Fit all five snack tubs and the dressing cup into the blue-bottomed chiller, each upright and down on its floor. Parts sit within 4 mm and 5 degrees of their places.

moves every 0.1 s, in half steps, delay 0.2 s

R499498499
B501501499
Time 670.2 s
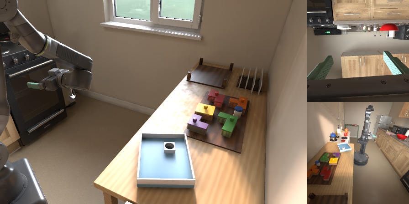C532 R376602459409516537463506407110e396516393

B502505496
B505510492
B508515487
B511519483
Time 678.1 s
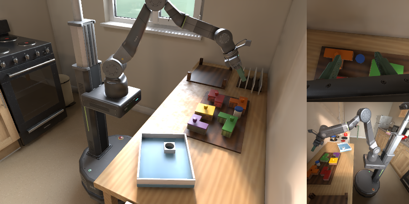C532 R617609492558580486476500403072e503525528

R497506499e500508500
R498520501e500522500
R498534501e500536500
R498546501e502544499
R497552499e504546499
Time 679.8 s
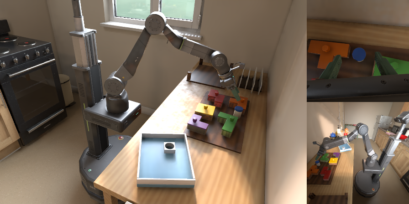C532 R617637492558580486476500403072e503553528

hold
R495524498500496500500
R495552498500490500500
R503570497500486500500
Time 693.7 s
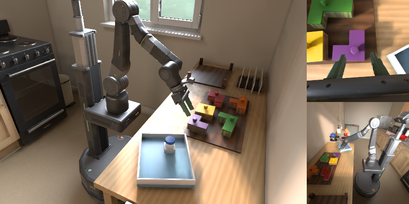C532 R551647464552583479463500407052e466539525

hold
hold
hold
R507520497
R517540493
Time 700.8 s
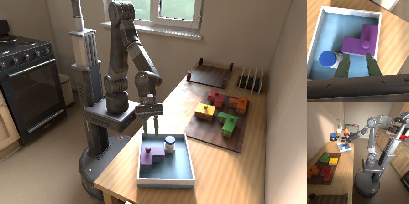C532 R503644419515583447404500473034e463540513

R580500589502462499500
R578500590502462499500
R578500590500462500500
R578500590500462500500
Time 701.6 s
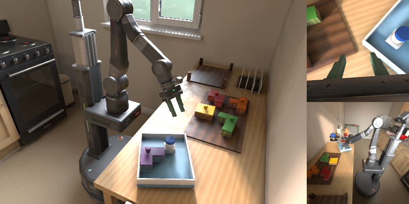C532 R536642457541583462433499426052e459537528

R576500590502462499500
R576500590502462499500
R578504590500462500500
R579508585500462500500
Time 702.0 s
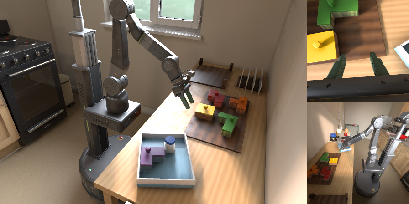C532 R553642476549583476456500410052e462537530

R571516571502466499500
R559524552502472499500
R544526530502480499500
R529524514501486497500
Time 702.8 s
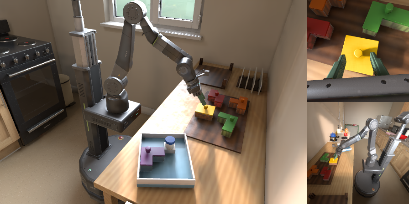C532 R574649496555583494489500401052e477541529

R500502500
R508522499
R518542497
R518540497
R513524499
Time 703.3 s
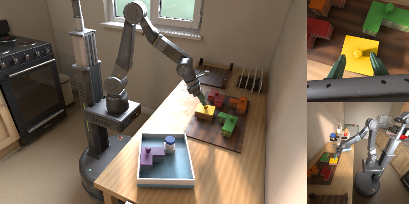C532 R575651496555583494489500401052e479541529

R506510500
hold
hold
R498498501500500500460
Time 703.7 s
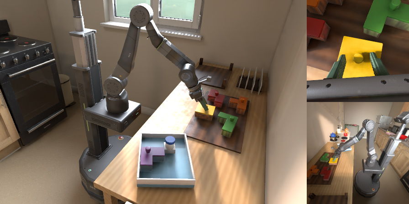C532 R578658495555583494489500401052e486544528

R498498501500500500460
R498498501500500500460
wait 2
R498498501500500500462
hold
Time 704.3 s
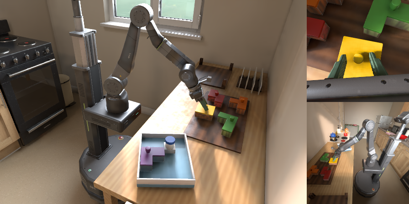C532 R578657495555583494489500401038e486544528

hold
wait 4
R497472497
R493442494500502500500
R480418482500508500500
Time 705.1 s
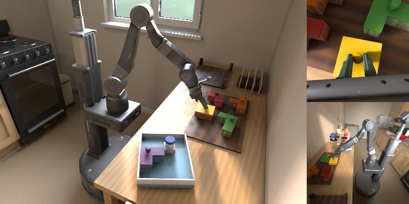C532 R578657495555583494489500401021e486544528

R466410468500516500500
R449422451499524498500
R435442438499530498500
R425464429500534500500
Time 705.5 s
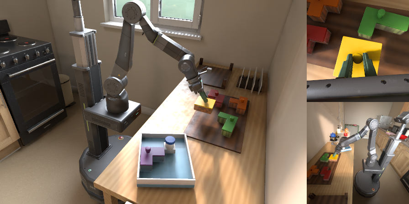C532 R574642491554584491483500401021e474540530

R421480424500536500500
R420492422500538500500
R418496423500538500500
R416500423500538500500
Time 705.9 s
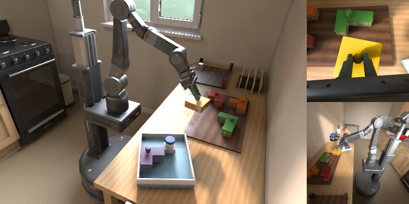C532 R559633476551583478460500408021e461537531

R415500422500538500500
R415502422498538501500
R416500423498538501500
R416500423500536500500
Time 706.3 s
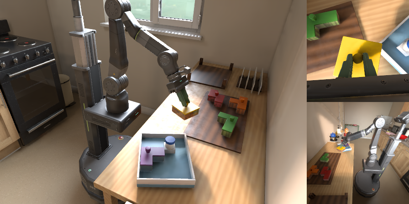C532 R541633459543584465436501423021e456537531

R416500423500536500500
R416502423498538501500
R418504427498538501500
R427506434500534500500
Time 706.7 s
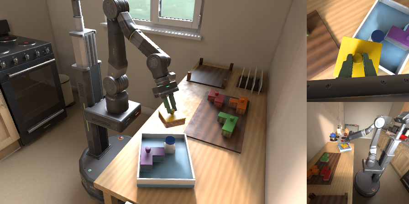C532 R523633442531584455417501444021e454536529

R438508445501528502500
R457512461501520502500
R474512478498512501500
R488508492
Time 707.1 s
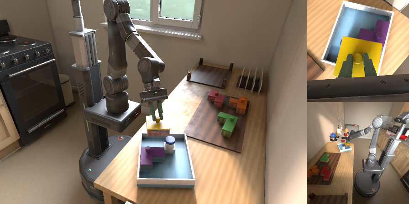C532 R507634428519584449406500466021e456537525

hold
hold
hold
hold
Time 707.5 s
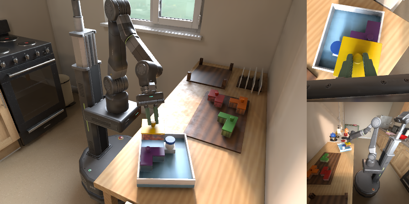C532 R503636425516583447404500471021e457537523

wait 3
R501518502
R501538502
R500540500
R500532500
R499530503
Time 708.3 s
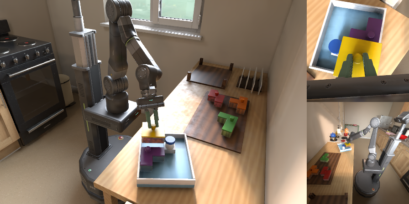C532 R504642425516583447404500471021e458538521

R499530503
R499530503
R499530503
R499526503
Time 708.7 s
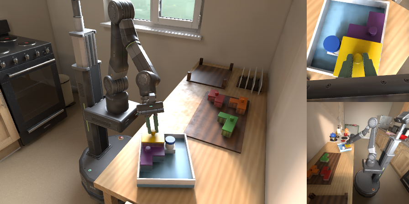C532 R504649425516583447404500471021e462539517

R501518502501500497500
R499510503
R498504501500500500500
hold
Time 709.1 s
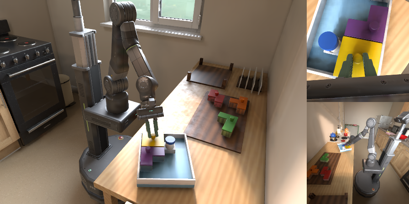C532 R504654425517584448404501471021e464540513

hold
R501502502500500500513
hold
hold
hold
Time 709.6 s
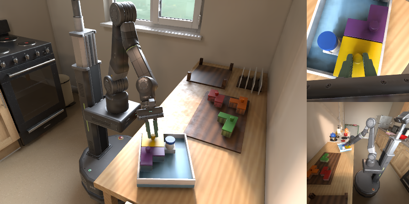C532 R504654425516584447404500471021e465540512

hold
hold
R498498501
hold
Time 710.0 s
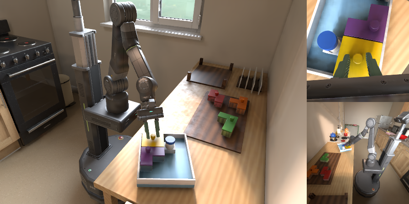C532 R504655425516584448404500471034e465540512

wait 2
R500464532
R505432562500498500500
R524438583499494498500
R549464586500490500518
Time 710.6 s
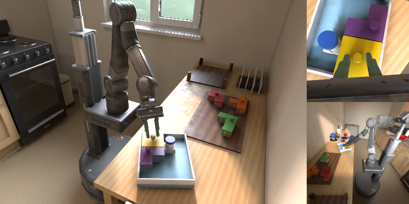C532 R504652427516584448404500471034e463539516

R564482586498488501500
R572494585500488500500
R575500587500488500500
R577502586499486498500
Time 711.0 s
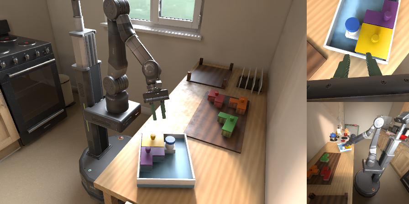C532 R512642445519583448406500465034e454537529

R576500584499486498500
R574500585500488500500
R577502586500488500500
R577502586501488497500
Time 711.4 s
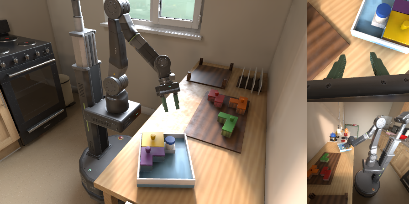C532 R529642464524582449410500457052e455536532

R576500584501488497500
R576500584500486500500
R577500586500486500500
R575502587499488498500
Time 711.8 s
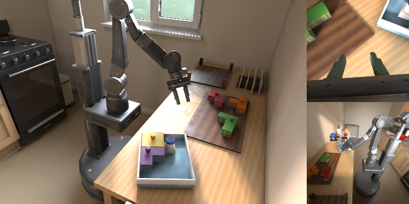C532 R545642482529582451414500449052e461537534

R574500585499488498500
R574500585499488498500
R573500583502488499500
R573500583502488499500
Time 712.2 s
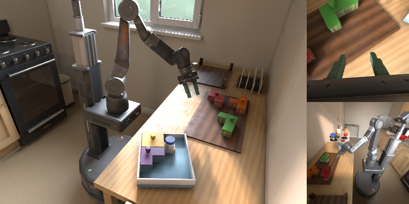C532 R559642499533582452418500442052e470539537

R572500584499488498500
R572500584499488498500
R573502581499486498500
R575506576499488498500
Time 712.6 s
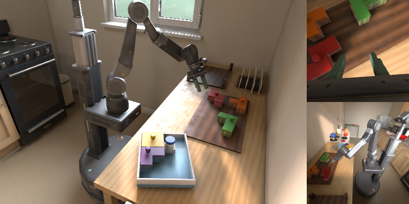C532 R578642519538581456424500435052e481542543

R568516559500490500500
R558524539502490499500
R540526514501492497500
R523524498
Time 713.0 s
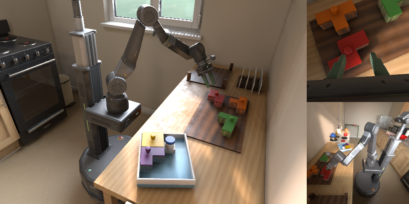C532 R594644536542581458430499429052e493548550

R509512494
R501502497
hold
hold
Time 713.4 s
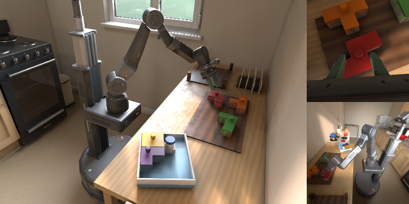C532 R600650537544581460433500426052e499552551

hold
hold
R497498497
R494496496
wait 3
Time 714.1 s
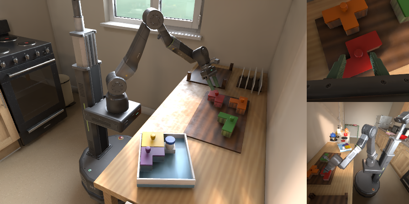C532 R600649537544581460433500426052e499551551

R507522491
R515542483
R515540483
R509524490
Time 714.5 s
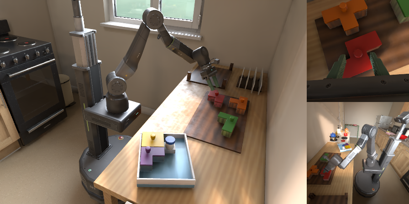C532 R601651536544581460432501426052e500552551

R504510494
hold
hold
R497498499500498500460
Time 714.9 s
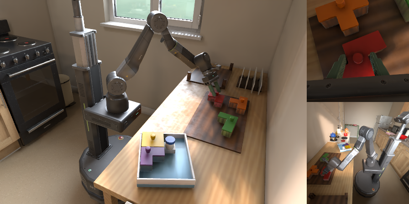C532 R604658534544581460433500426052e505555551

R497498499500498500460
R497498499500500500460
hold
hold
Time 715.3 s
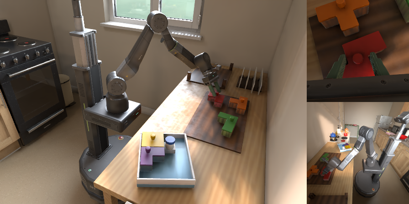C532 R604658534544581461433500426052e505555551

R497498499500500500469
hold
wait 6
R493450492
R487404479500498500500
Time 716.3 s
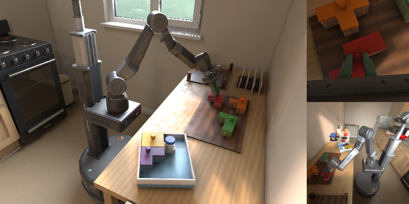C532 R604658534544581461433500426021e505555551

R473392453500496500500
R459412428500494500500
R450438406499492498500
R444464395499492498500
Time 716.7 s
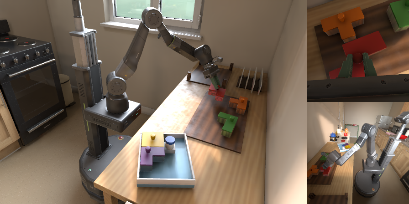C532 R601642529544581461434500425021e496549547

R440484391500490500500
R439492389498490501500
R439496389498492501500
R439498389500492500500
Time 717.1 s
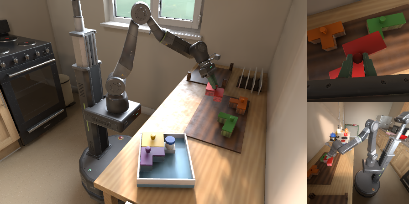C532 R589634507547581465440501420021e482542538

R439498389500490500500
R439496389498490501500
R440498391498490501500
R440498391500490500500
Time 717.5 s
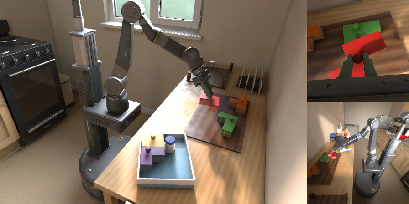C532 R578634485550581468445501417021e474540531

R440496391500492500500
R440496391498490501500
R440498391498490501500
R439498389498490501500
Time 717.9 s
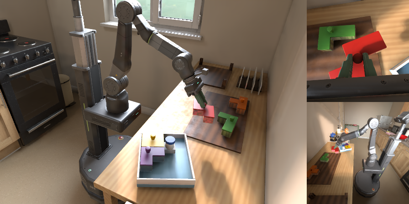C532 R565634461552581472451501413021e470539524

R440498391498490501500
R440498391500490500500
R440498391500490500500
R440498390498490501500
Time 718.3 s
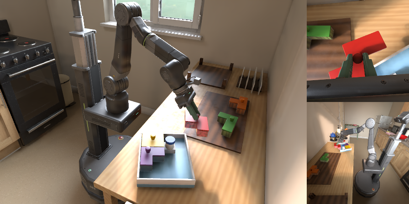C532 R550633433554581476459500409021e470541513

R443498398498492501500
R447500409498492501500
R457504424498492501500
R465506439500494500500
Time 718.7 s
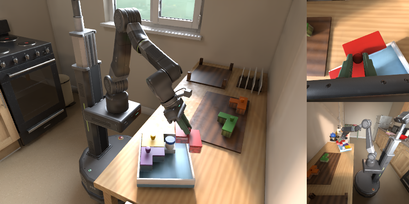C532 R537634409555581480466500406021e471546498

R476508460
R486508480
R495504493
hold
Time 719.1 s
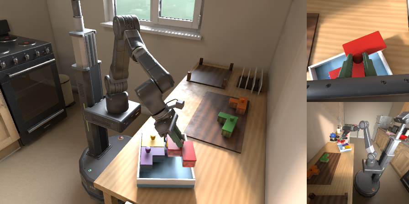C532 R530636395556581483470501405021e470551487

hold
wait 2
R500496504
R500496506
R500496506
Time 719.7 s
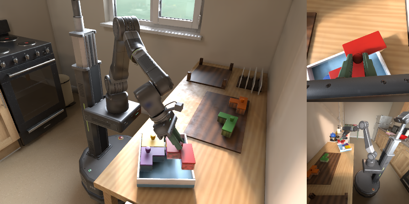C532 R529637394556581483470500405021e471551486

hold
hold
R500518504499498498500
R498536505
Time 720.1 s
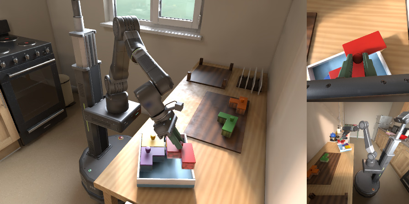C532 R529636394556581483470500405021e471551487

R497538503
R499530503
R499530503
R499528503
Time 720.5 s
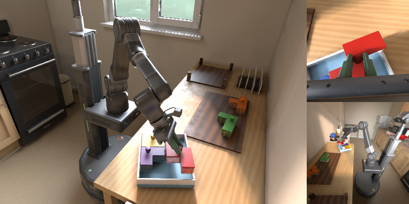C532 R529644395557580483471500404021e471553485

R499528503
R499530503
R499526503
R497516503
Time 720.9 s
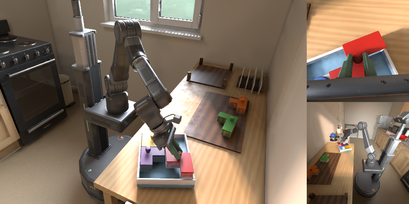C532 R529651395557580483471500404021e473554482

R497506503498500501500
R498502501
R501500502
hold
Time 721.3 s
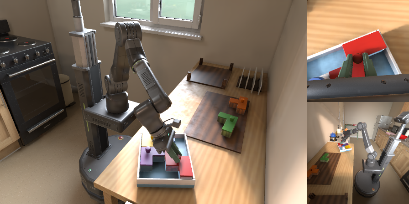C532 R529655395557581482471500404021e473556480

hold
R499500503500500500513
hold
hold
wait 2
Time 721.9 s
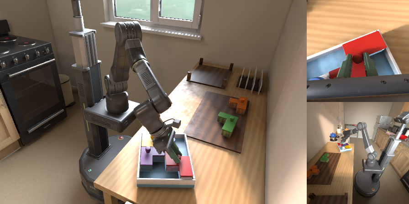C532 R529655395557581483471500404034e473556480

hold
R482472509
R471446520
R489438543500506500500
R522450567500510500518
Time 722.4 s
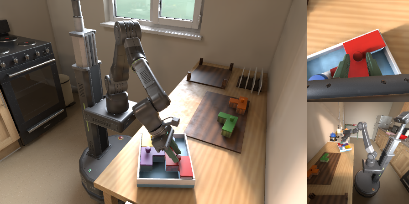C532 R527651395557581483471500404034e472555481

R550468577500512500500
R565486578500514500500
R573498577500514500500
R575498576500512500500
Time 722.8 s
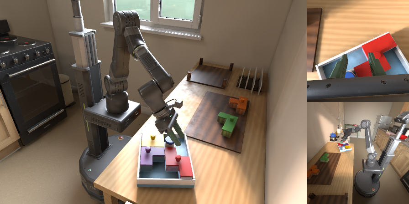C532 R533642409555581478463500407052e470547495

R575498576500512500500
R575498576500512500500
R575498576500514500500
R574498574500514500500
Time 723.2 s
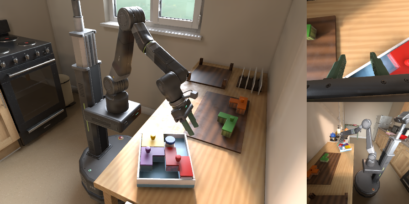C532 R550642426552581473454500411052e475544506

R574498574499512498500
R574500574499512498500
R572498575502514499500
R572498575502514499500
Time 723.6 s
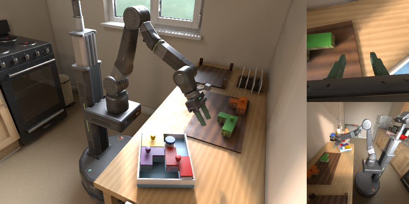C532 R566642442549581468446499416052e480544513

R574498574499514498500
R574500574499514498500
R574504572502514499500
R576506567502512499500
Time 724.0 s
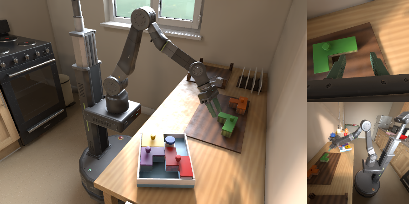C532 R583642458546581463437499422052e488546519

R569516550499510498500
R557524531499510498500
R537526511
R520522496500504500500
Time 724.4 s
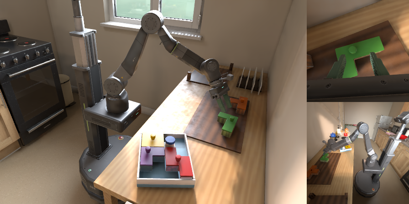C532 R599645471542581459431500428052e499551524

R506512493
hold
R497498499
hold
